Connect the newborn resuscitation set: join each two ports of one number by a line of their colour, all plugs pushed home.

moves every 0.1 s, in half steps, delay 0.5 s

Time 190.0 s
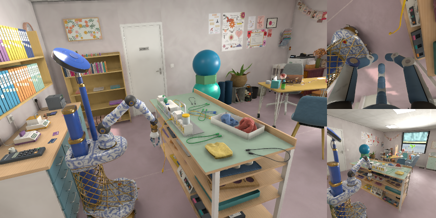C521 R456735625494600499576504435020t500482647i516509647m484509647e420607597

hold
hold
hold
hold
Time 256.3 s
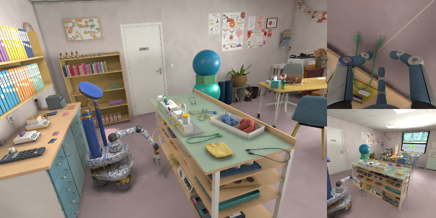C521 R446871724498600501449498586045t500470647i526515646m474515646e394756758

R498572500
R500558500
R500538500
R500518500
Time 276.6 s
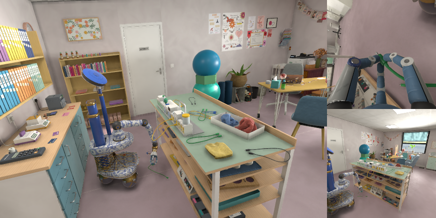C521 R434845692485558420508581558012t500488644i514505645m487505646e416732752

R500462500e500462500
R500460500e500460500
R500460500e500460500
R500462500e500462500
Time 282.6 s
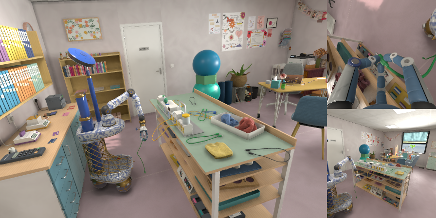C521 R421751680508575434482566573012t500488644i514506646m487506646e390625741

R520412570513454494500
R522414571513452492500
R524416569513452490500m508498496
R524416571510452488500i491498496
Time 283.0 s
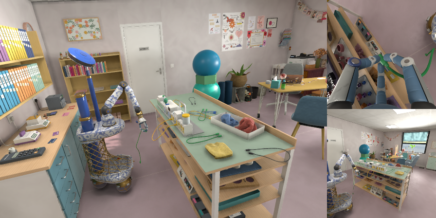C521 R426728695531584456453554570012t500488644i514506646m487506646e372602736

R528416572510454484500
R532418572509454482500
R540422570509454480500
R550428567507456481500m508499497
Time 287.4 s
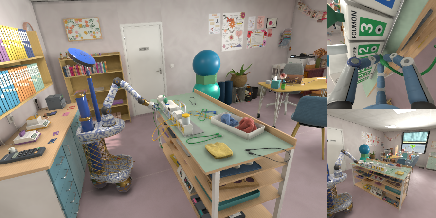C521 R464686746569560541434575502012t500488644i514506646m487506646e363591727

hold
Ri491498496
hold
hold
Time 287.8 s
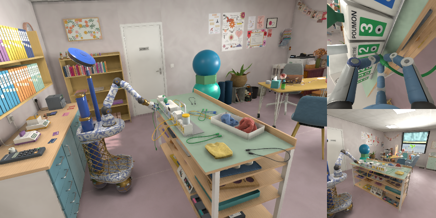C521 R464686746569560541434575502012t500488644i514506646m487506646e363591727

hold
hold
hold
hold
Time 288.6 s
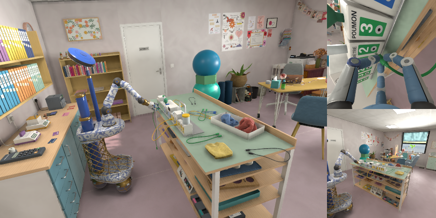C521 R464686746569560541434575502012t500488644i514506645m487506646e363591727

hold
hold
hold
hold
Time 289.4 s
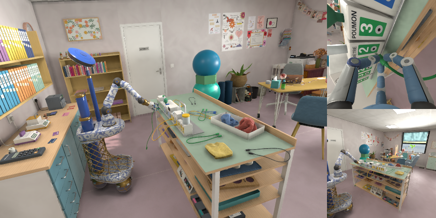C521 R464686746569560541434575502012t500488644i514506645m487506646e363591727

R506496499495496519500
R504498499494496513500t500504498
R509498503497498507500
R513500504m513496494
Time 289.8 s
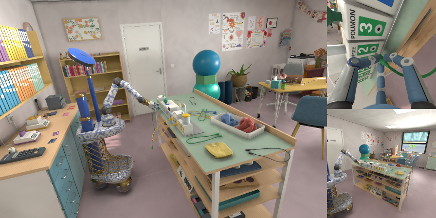C521 R464687746565563542430572500012t500488644i513506645m487506646e363591725

R515500504i486496493
R513500504
R511498504503502491500
R509500503503504483500
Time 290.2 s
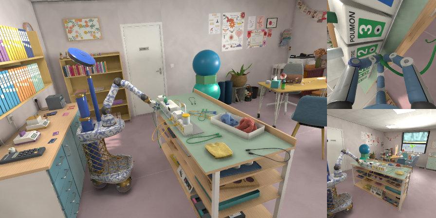C521 R465686746555573540422562495011t500488644i513505645m487505645e365591724

R505500503490504479500
R505498505476504478500
R505498507468502479500t500502499
R507502507468502481500i487494492
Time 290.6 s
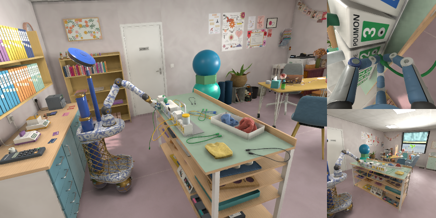C521 R467686747554574540421561495010t500489644i513505645m487505645e367593725

R505502505482502487500i486494492
R503498504493500495500
Rm514496493
Ri486495493
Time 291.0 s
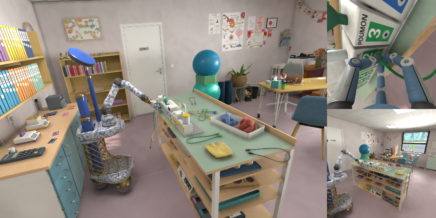C521 R469686748564568536429570494010t500490643i513506645m487506646e365592726

hold
hold
Ri486495492
hold
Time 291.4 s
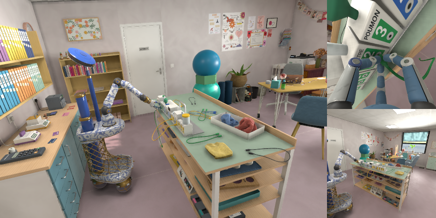C521 R470686748572566524437575481009t500490643i513506645m487505646e362593733

Rm514497493
hold
hold
hold
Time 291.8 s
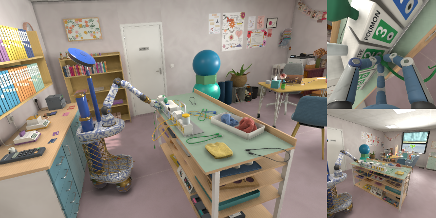C521 R470686748571566524437575481009t500490643i513506645m487506646e362593732

R502500500502500498500t500501500i492497496m508498497
R500500500501500494500t500500501i499500500m501500500
R498502500503500491500t500499500i501500500m499500500
R500502500504500489500t500498500i501501500m499501500
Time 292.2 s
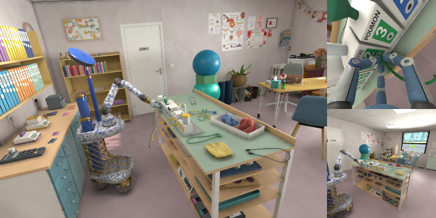C521 R470686748571566523437575481010t500490643i513506645m487506645e362593732

R498504498504500487500t500497499i501501499m499501499
R496504499504500485500t500497500i502501500m498501500
R493508497506502485500t500497500i502501500m497502500
R493510495506502485500t500496504i500501502m502501501
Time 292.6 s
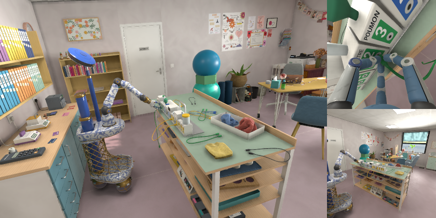C521 R470686748572565524438576481010t500490643i513506645m486506646e361594735

R495506497504500485500t500498503i497500501m504500500
R498502498502500488500t500500503m504499501
Rt500504501i495498500m504498500
R500502500502500498500t500505500i496498500m500501500
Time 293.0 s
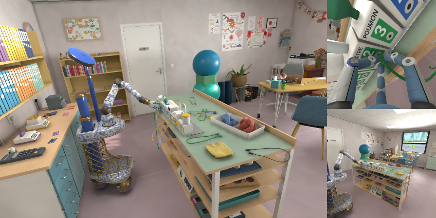C521 R469687748578557525445582484015t500487643i515508645m484507646e360597742

Rt500502499i499499499m502499499
R500500500500500502500t500511494i487492492m515491491
R502498502497500509500t500520488i476486483m527485482
R504496501496500513500t500523486i473485480m529484479
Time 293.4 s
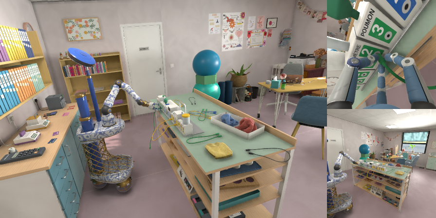C521 R468688747584548526454588487017t500484647i514508647m485508647e359602749

R504496501496500511500t500518489i477488484m524487483
R502498500t500517490
Rt500519489i474486481m527485480
Rt500518490i475487482m526485482
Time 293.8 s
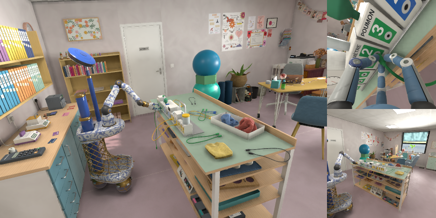C521 R468688747584547526455588487013t500486647i512507646m486507647e359602750

Rt500516491i477488484m524486483
hold
hold
hold
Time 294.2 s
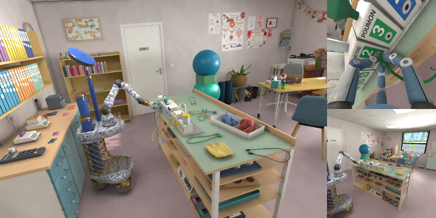C521 R469688747581553525449585485010t500489645i512507646m487507646e359599746

hold
hold
hold
hold
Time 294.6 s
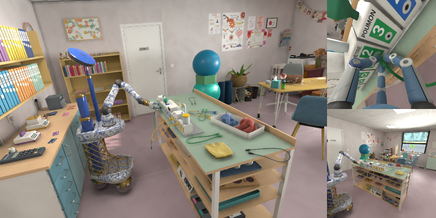C521 R469688747581553525449585485010t500488645i512507646m487507646e359599746

R505498503473500496500
R509498507446498495500
R510496511446500493500t500519489i473487480m528485480
R513498508465500496500t500521488i471485477m530483477
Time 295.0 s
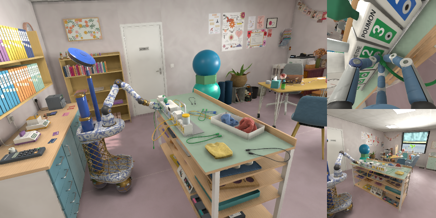C521 R469688747581553525449585485010t500488645i512507646m487507646e359599746

R512502502509502507500t500522486i469483473m533481473
R514502498552506520500i469482474
R515500495569506527500m533482474
R515498495571506527500t500521487
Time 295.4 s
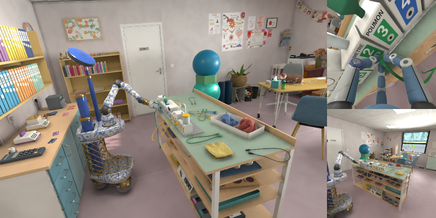C521 R469688747582556516451581468010t500489645i512507646m487507646e356602751

R512498498562506522500
R508500499543504517500
R507500503498498498500
R507502507452494480500t500520488i468484474m532479473
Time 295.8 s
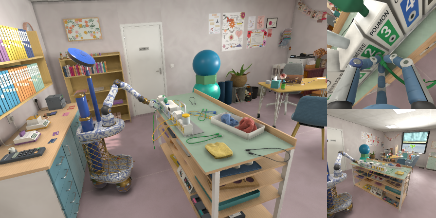C521 R470687748579559517447580472010t500490645i511508645m487508646e358599746

R506506509432494471500e458532612
R506508509430496469500
R508506509441498475500t500522485i471481475m533481474
R511504506463500486500
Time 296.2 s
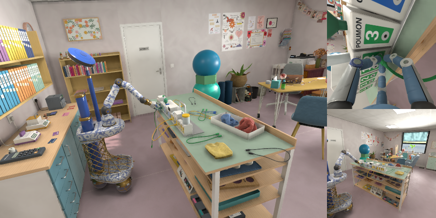C521 R471686748571558539434575509010t500491644i512507645m488509646e367594726

R512504502504502501500
R512504498541502516500
R514502498543502517500
R512500500528502512500t500522486i469483475m532480474
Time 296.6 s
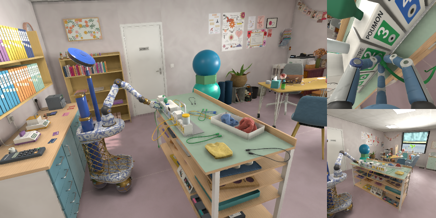C521 R471687748579557522447582478010t500490645i511508645m487507646e358599746

R511500502513500506500i470482476m532480474
R511502502507500503500
R511502502502500502500
hold
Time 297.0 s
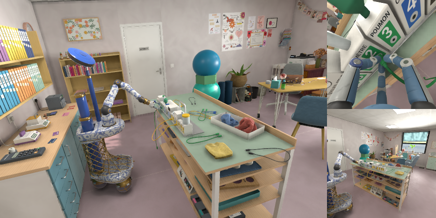C521 R471687748582555515451581468009t500491644i511507645m487508646e358600747

hold
hold
hold
hold
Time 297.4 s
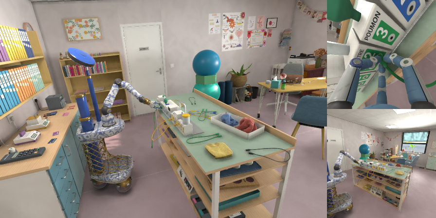C521 R471687748578558524445582483009t500491644i511507645m487509646e361596739

hold
hold
hold
hold
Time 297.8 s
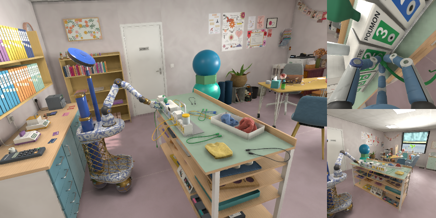C521 R471687748578558525444581484009t500491644i511507645m487509646e362596738

hold
R511502502504500501500
R514502500530498511500
R516502497552498522500
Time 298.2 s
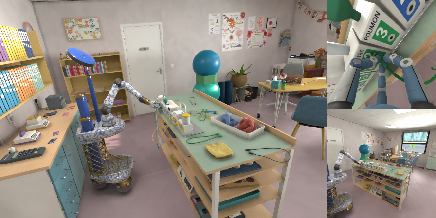C521 R471687748578558525444581484009t500491644i511507645m487509646e362596738

R516500497548498522500
R516500499529498514500
R513500504488496498500
R512500510448496482500
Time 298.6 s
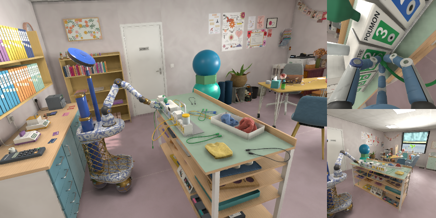C521 R471687748578558525444581484009t500491644i511507645m488509646e362596737

R508506513435498472500
R508508511443500471500
R511506506480500487500
R514502502515500508500
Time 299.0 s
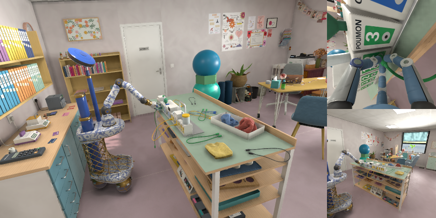C521 R471686748570557543434575507009t500492644i512508645m488510646e369594724

R514502500520500511500
hold
R513502504
hold
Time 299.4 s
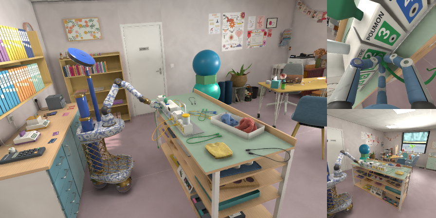C521 R471687748577559524445581478009t500492644i511508645m487509646e361596740

hold
hold
hold
hold
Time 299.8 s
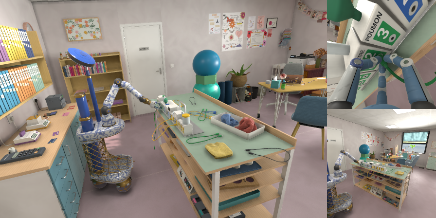C521 R471686748576559526444580481009t500492644i511508645m487510646e363595734

hold
hold
hold
hold
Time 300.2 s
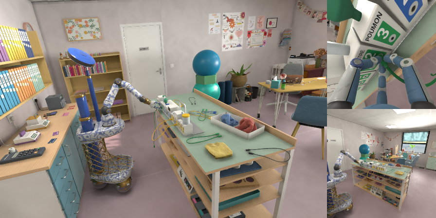C521 R471686748576559526444580481009t500492644i511508645m487510646e363595734

hold
hold
R506502501t500516490i475484482m527482481
R500502500t500506496i490494494m511493494
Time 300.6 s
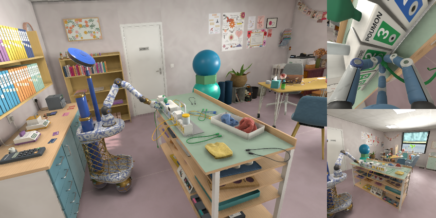C521 R471686748576559526444580481009t500492644i511508645m487510646e363595734

R500502498t500500499i500501500m500501500
R500502498t500500499i500501500m499501500
R498500498t500499500i501501500m499501500
R493498497t500499500i501501500m499501500
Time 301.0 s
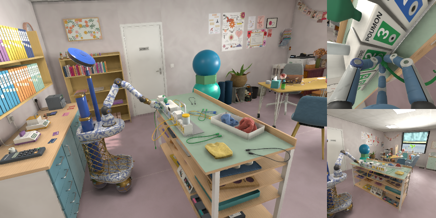C521 R471686748576559526444580481009t500492644i511508645m487510646e363595734

R485492494t500495500i504503500m497502499
R476484492t500495501i503501500m498501499
R465474487t500490501i507503500m494502499
R453468487502502500500t500486502i510505501m491504500
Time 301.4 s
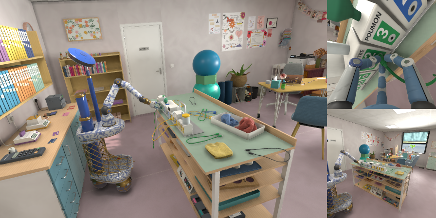C521 R471686748576559527444581481013t500490644i513508646m485511647e363594734

R431468501505508503500t500488501m492503500
R412474519510514509500
R400496533514520512500t500497500
R402524543519524515500
